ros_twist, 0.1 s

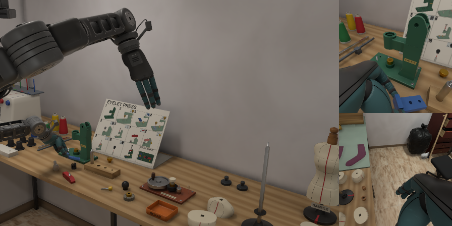R 578 13 525, 25 40 -88, 28 -90 -33, 96, tips 15 -12 123, 21 106 124, 4 106 125, -13 107 122. L 201 574 80, 54 -11 -84, 6 -98 16, 14, tips 15 -25 124, 15 -63 125, 7 -45 62, -10 -43 56. Base. Camera 543 -1082 784, 8 96 -28, 100 -8 3

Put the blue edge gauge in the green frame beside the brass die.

right_twist: {linear: {x: 0.000, y: 0.000, z: 0.000}, angular: {x: 0.00, y: 0.00, z: 0.00}}
right_gripper: {position: 0.096}
right_thumb: {thumb_x: 0.000, thumb_y: 0.000, thumb_z: 0.000}
right_index: {index_x: 0.000, index_y: 0.000, index_z: 0.000}
right_middle: {middle_x: 0.000, middle_y: 0.000, middle_z: 0.000}
right_ring: {ring_x: 0.000, ring_y: 0.000, ring_z: 0.000}
left_twist: {linear: {x: -0.071, y: 0.205, z: 0.000}, angular: {x: 0.22, y: -0.11, z: 1.15}}
left_gripper: {position: 0.000}
left_thumb: {thumb_x: 0.000, thumb_y: 0.000, thumb_z: 0.000}
left_index: {index_x: 0.000, index_y: 0.000, index_z: 0.000}
left_middle: {middle_x: 0.000, middle_y: 0.000, middle_z: 0.000}
left_ring: {ring_x: 0.000, ring_y: 0.000, ring_z: 0.000}
cmd_vel: {linear: {x: 0.000, y: 0.000}, angular: {z: 0.00}}
